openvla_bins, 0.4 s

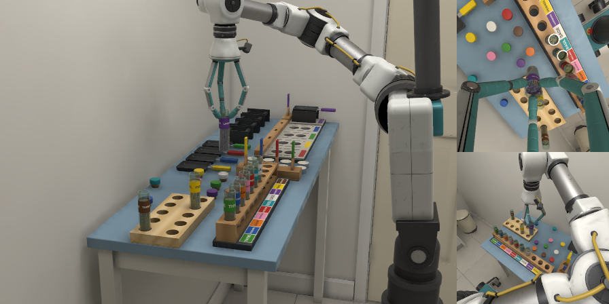R -11 -101 1594, -1 96 29, 21 28 -94, 22, tips 0 -17 198, 14 9 198, -16 9 199. Base. Camera 1467, 0 -96 -29

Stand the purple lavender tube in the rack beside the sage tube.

185 127 160 128 131 129 10 128 128 128 128 128 128 128 128 128 128 128 128
